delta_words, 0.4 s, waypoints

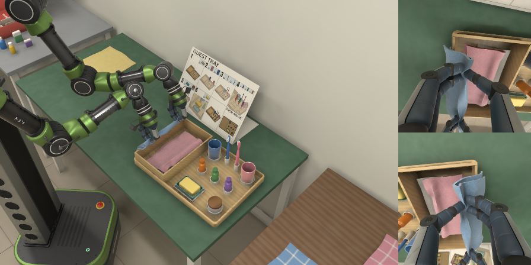R -202 1184 1101, 0 100 0, -74 0 68, 0, tips 0 -7 143, 12 8 145, -12 10 146. L -88 1183 1225, 0 100 0, 74 -1 -68, 0, tips 0 7 143, 12 -9 146, -12 -7 145. Base. Camera 1312, 0 72 69, 100 0 0

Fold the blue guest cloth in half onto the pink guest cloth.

R right 17 down 8 near 15 tipaway 0t500511495i500491496m500490496 L right 16 down 7 near 16 tipaway 0 open 1t500490496i500510496m500508496 B500500500
